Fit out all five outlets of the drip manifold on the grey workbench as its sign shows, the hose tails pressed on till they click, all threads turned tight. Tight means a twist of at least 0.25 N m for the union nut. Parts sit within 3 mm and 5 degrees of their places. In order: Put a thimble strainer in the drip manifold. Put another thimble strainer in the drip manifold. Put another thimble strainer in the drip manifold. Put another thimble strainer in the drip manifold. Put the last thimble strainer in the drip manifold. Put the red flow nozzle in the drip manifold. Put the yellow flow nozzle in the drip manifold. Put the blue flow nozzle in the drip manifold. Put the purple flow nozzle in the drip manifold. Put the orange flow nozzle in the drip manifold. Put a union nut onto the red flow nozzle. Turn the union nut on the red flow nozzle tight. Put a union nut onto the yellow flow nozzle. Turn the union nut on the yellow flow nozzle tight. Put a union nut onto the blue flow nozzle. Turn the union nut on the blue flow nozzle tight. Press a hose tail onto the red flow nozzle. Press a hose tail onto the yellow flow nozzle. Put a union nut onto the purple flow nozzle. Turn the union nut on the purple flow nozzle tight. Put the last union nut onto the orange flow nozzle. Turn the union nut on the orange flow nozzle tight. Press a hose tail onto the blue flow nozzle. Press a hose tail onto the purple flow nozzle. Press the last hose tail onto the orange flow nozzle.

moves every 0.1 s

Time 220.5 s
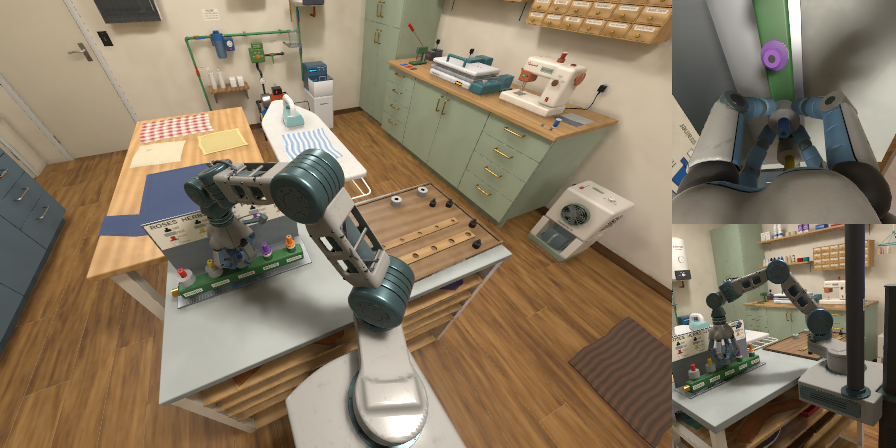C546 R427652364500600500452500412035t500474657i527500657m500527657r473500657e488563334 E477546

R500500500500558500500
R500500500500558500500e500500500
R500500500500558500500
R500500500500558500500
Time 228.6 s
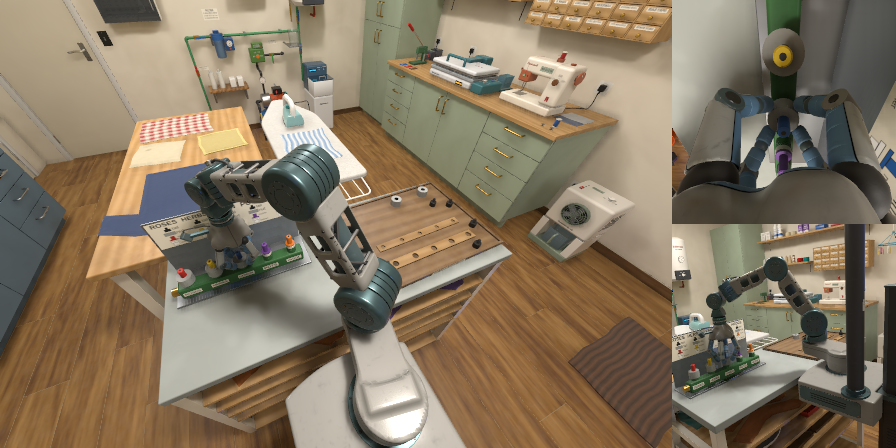C546 R427652364500600500527500596044t500469657i531500657m500531657r468500658e486560332 E477546

R500500500500442500500
R500500500500442500500
R500500500500442500500t500499501
R500500500500442500500
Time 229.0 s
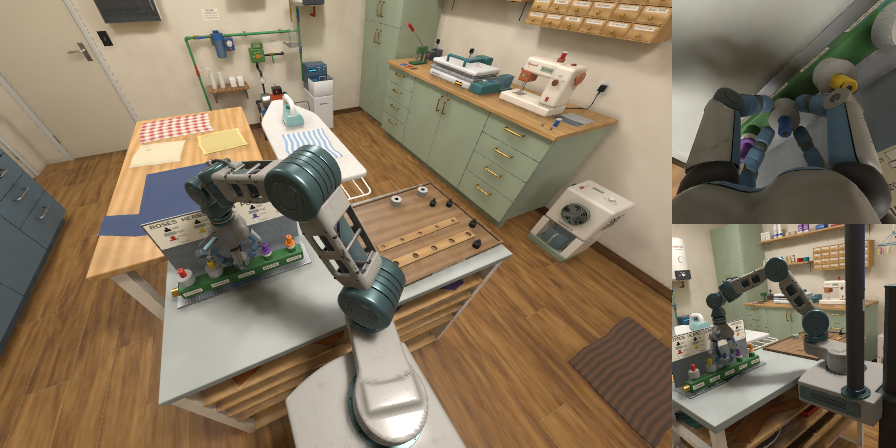C546 R427652364500600500446500584046t500467657i532500657m500533657r467500658e486560332 E477546

R500500500500442500500
R500500500500443500500
R500500500500443500500
R500500499500442500500
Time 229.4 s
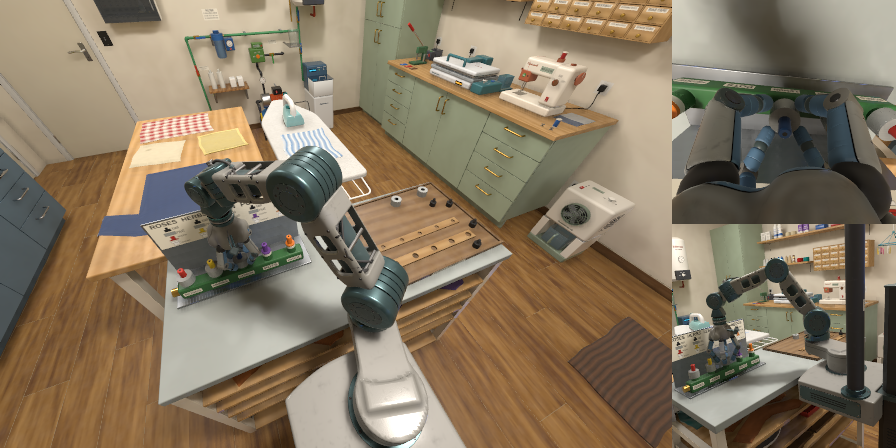C546 R427652364500600500401500517047t500467658i533500657m500533657r467500658e487561333 E477546

R500500500500442500500
R500499500500442500500e503504502
R500499500500442500500
R501500500500442500500
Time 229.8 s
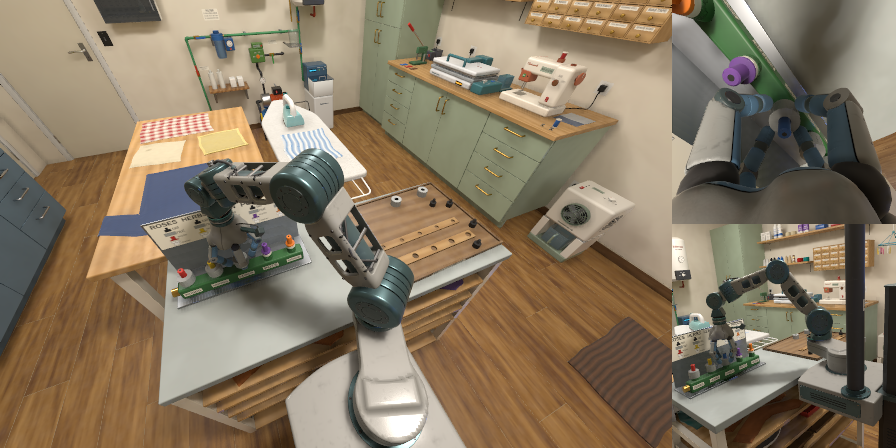C546 R427652364500600500421500438047t500467658i533500657m500533657r467500658e488563334 E477546

R500500500500443500500
R499500500500443500500
R500500500500442500500t500506500i496500500m500495500r505500500
R501500500500442500500
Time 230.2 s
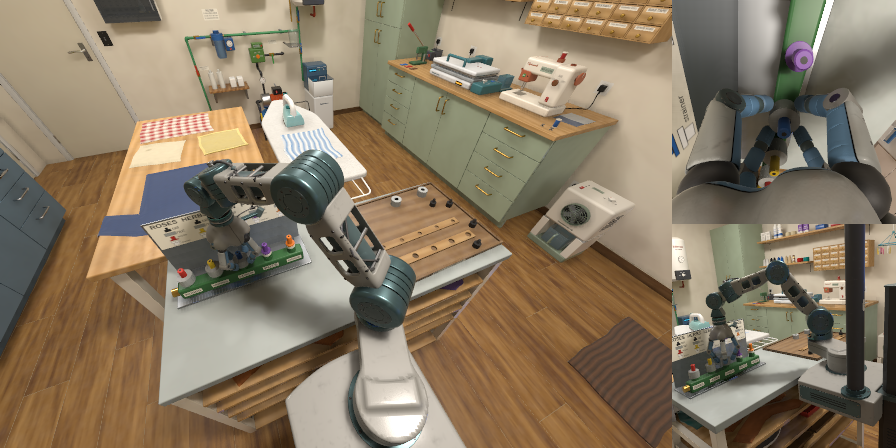C546 R427652364500600500483500402045t500468658i532500657m500532657r468500658e488563334 E477546

R501500500500446500500t500506500i496500500r505500500
R500500500500466501500t500506500i496500500m500500501r502500500
Rt500500499i496500501m500501500r501500500
Rt500502499i499500500m500498499r503500499
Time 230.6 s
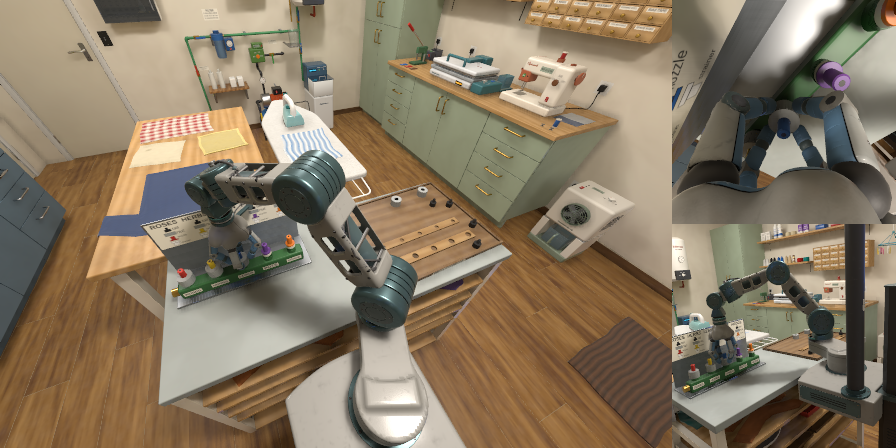C546 R427652364500600500533500406039t500472658i528500658m500531658r470500658e488564334 E477546

Rt500508497i492500497m500488496r512500496
Rt500514495i483500492m500480492r520500492
Rt500517492i477500488m500475488r525500488
Ri478500489m500476489
Rm500477489
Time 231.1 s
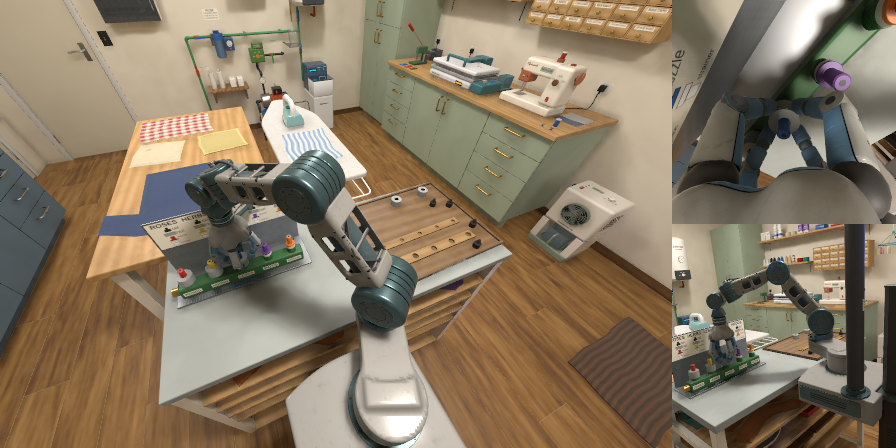C546 R427652364500600500532500405035t500474657i526500657m500528657r472500658e488564334 E477546

R500499500500503500500t500515493
R500499500500523500500
R500499499500544500500e500501500
R500499499500555500500
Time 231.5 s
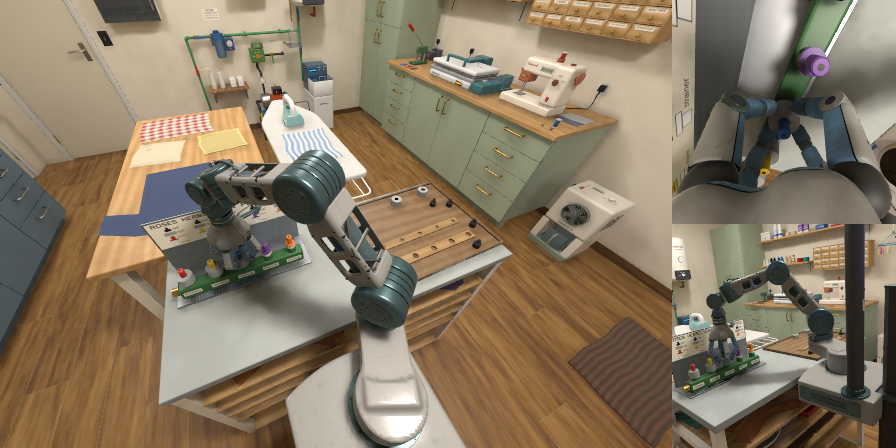C546 R427652364500600500492499400035t500474657i527500657m500528657r472500658e488564334 E477546

R500499500500557499500
R500499500500558499500
R500499500501558500500
R500499500501558500500
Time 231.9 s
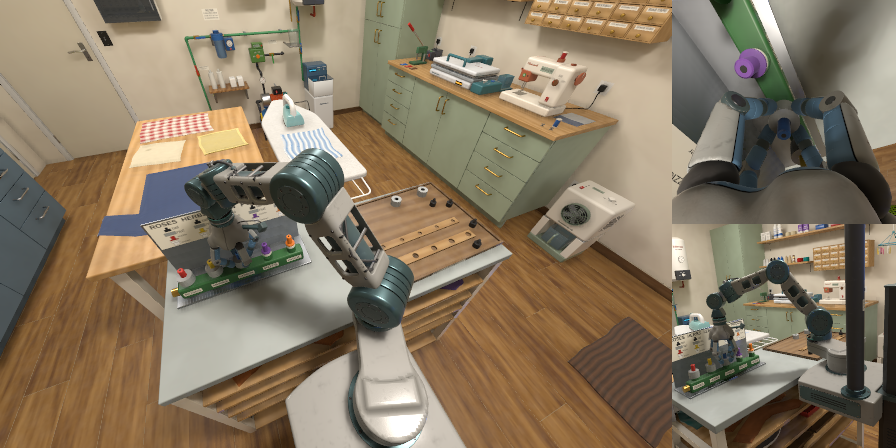C546 R427652364500600500421500439035t500474657i527500657m500528657r473500657e488563333 E477546

R500499500500558500500
R500499501500558500500
R500499501500558500500
R500499501500558500500e499500501
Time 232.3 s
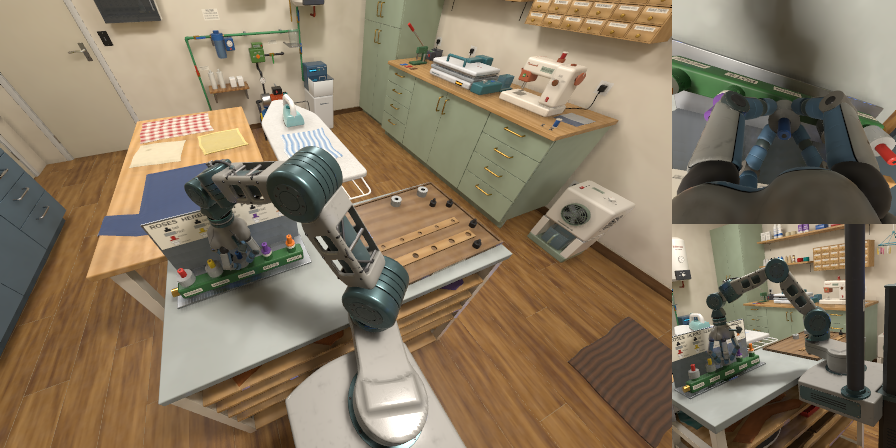C546 R427652364500600500402500518035t500474657i527500657m500528657r473500657e487561333 E477546

R500499501500558500500
R500499501500558500500
R500499501500558500500
R500499502500558500500
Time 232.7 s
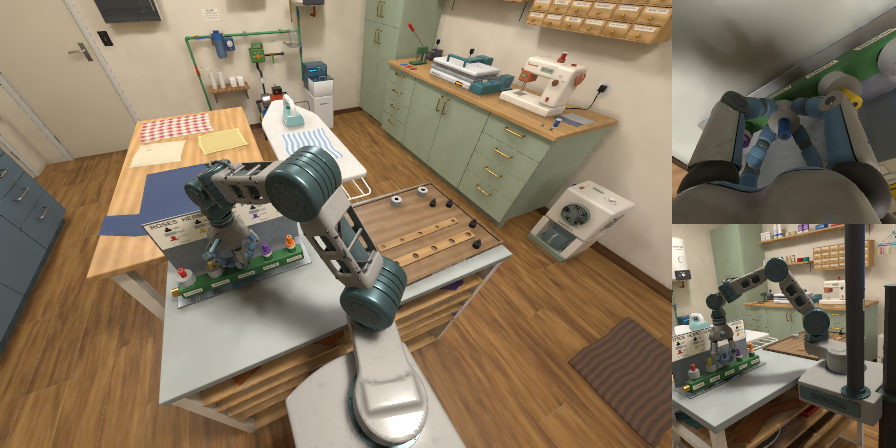C546 R427652364500600500446500584035t500474657i527500657m500528657r473500657e487561333 E477546

R501499502500558500500
R501499502500558500500
R501499501500558500500
R501499501500559500500e500500500
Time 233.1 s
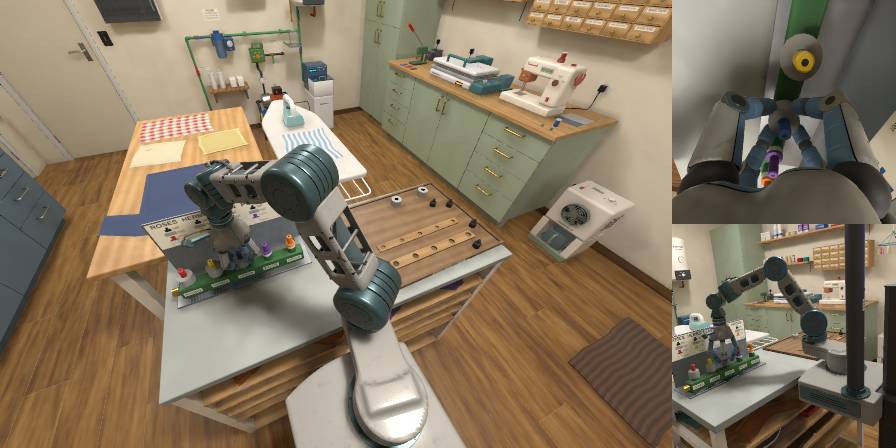C546 R427652364500600500526500596035t500474657i527500657m500528657r473500657e486560332 E477546

R501499501500559500500t500511495i483500492m500483492r518500492
R502499501500558500500t500504499i494500498m500494498r506500498
R502499501500554500500t500499500i501500500m500501500r499500500
R502499501500534500500t500497500i503500500m500503500r497500500
